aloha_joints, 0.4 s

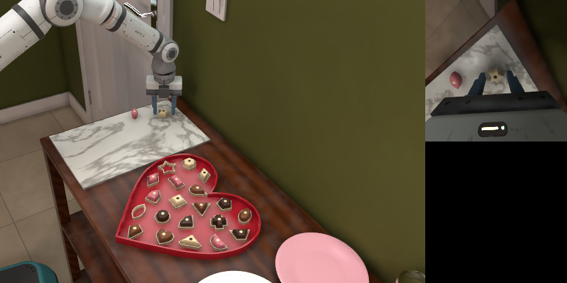R joints -16 56 74 0 49 -52, 696 184 811, 1 0 -100, 93 -37 1, 48. Torso joints 482. Base. Camera 270 -938 1657, 38 68 -63, 90 -43 8
[-0.283, 0.980, 1.292, -0.005, 0.861, -0.909, 0.44, 0.482, 0.000, 0.000, 0.000]

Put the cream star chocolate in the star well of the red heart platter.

[-0.283, 0.980, 1.291, -0.005, 0.863, -0.909, 0.32, 0.482, 0.000, 0.000, 0.000]
